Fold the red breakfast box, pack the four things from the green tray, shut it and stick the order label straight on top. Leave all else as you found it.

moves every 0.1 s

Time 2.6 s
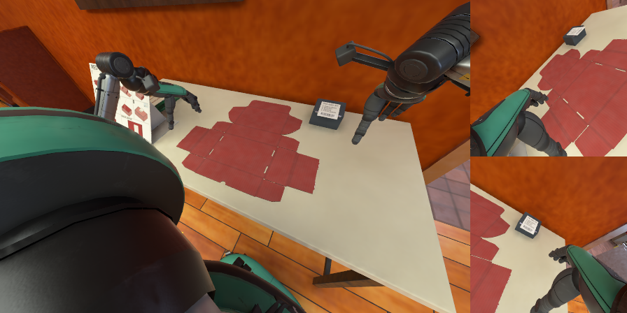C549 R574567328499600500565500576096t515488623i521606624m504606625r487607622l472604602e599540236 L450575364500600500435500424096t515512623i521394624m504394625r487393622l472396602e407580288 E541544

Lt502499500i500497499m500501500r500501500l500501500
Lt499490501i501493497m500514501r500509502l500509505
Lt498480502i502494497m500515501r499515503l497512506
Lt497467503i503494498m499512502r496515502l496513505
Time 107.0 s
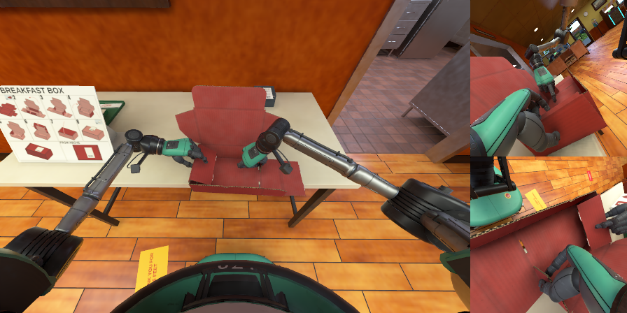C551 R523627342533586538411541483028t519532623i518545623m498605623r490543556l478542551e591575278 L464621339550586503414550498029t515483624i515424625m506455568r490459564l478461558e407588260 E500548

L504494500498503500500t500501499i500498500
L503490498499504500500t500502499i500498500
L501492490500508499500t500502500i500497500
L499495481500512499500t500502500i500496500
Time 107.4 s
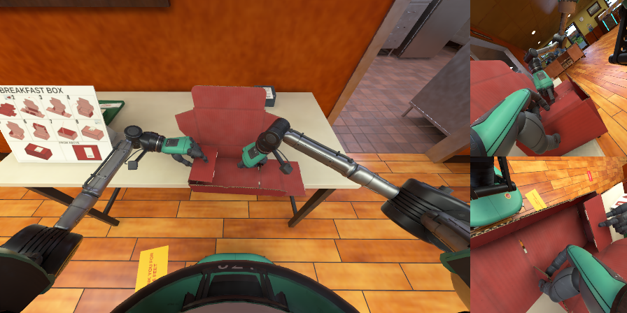C551 R523627342533586538411541483028t519532623i518545623m498605623r490543556l478542551e591575278 L465618336551586499414551503034t514487624i515421625m506455569r490459564l478461558e407587260 E500548

L498498476499515498500t501502500
L498499476499516498500
L499499480499517498500
L499500484499518499500t502499500
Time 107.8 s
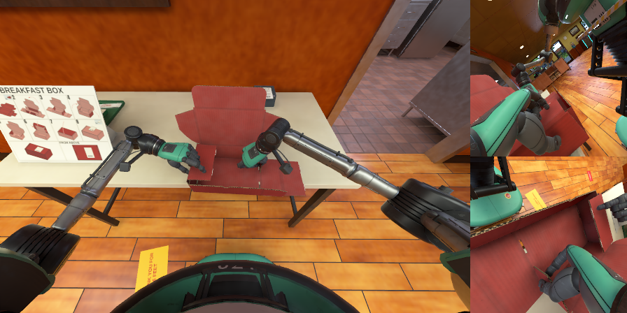C551 R523627342533586538411541483028t519532623i518545623m498605623r490543556l478542551e591575278 L464617326551585487418553522039t514491624i515418625m506455569r490459564l478461558e406586261 E500548

L499500487500519500500t501498500
L499500487500519501500t501497500e503493515
L499500487500519501500e500491515
L499500487499518500500t501496500e499490514
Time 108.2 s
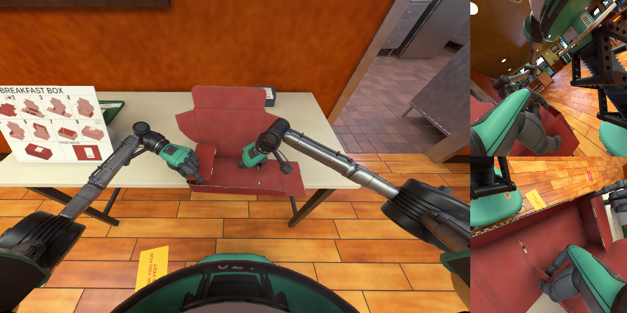C551 R523627342533586538411541483028t519532623i518545623m499605623r490543556l478542551e591575278 L463617319546585474427553543039t515491624i515418625m506455569r490459564l478461558e407584266 E500548

L500501492499512500500t501496500e499494509
Le500497504
Lt500495500
hold
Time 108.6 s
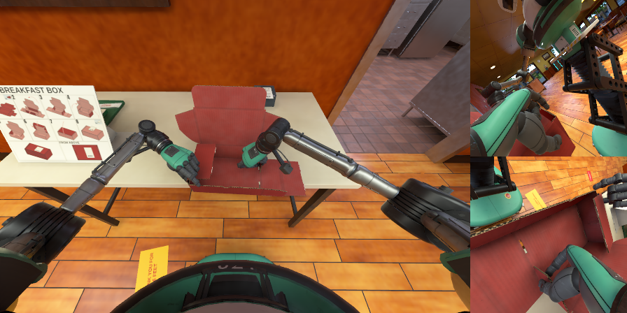C551 R523627342533586538411541483028t519532623i518545623m499605623r490543556l478542551e591575278 L463617317543585469432553550038t516490624i515418625m506455569r490459565l478461558e407582269 E500548

L501500500
L502501497502501503500e493496497
L503503493504502506500e487493496
L503506494505501507500e489494496
